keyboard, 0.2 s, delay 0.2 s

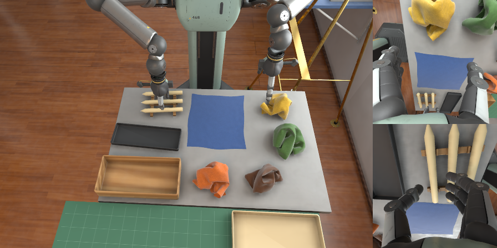R -147 1004 775, -1 100 1, -3 -1 100, 44, tips 0 -33 145, 23 29 147, 0 29 147, -23 30 147. L 307 895 771, 0 100 -1, -5 -1 -100, 126, tips 0 76 145, 23 -74 147, 0 -74 147, -23 -74 147. Base. Camera 1870, -3 84 54, 100 4 0

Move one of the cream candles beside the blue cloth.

R> x8 thumb 0 -2 0 index 0 0 1 middle 0 0 1 ring 0 0 1
